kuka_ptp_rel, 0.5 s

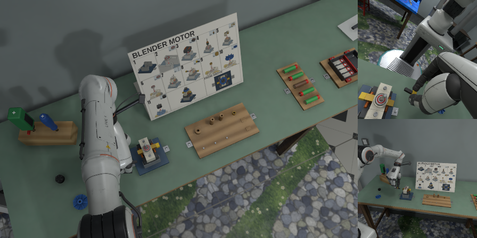R joints -4 47 68 -133 -128 49, 598 22 933, -1 -2 -100, -100 -2 1, 0, tips 22 52 176, 23 81 178, 9 64 89, -14 60 80, -31 60 72. Torso joints 527. Base. Camera 302 -98 1928, 39 -7 -92, -17 -99 0

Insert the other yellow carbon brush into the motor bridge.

PTP_REL {A1 -1.11, A2 7.06, A3 -8.74, A4 -1.52, A5 -3.74, A6 -5.11}
